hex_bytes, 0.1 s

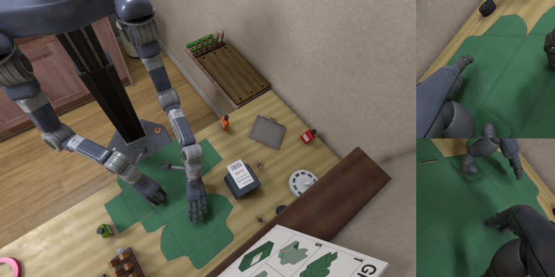R -168 939 181, 2 100 -2, 84 -3 -54, 96, tips 14 -14 122, 20 100 126, 3 109 123, -12 105 122, -28 103 103. L -3 944 148, 1 99 -11, -12 11 99, 96, tips 15 -21 106, 27 -144 97, 5 -154 102, -18 -145 98, -38 -123 85. Base. Camera 953, 7 90 42, 100 -7 0

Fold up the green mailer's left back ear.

8038018048008008001308008008008008008008008008008008008008008008007FE7FF7F37FC806814000800800800800800800800800800800800800800800800800800800
